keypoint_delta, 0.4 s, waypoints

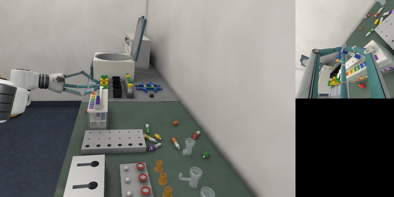R -218 334 848, 84 22 49, -20 97 -10, 14, tips 0 -20 200, 10 -1 197, -9 -1 197. Base. Camera 541, 3 40 91, 100 -8 0

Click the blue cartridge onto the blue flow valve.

R501505500503486502495520498t500499499i509513503m491512503 B500500500
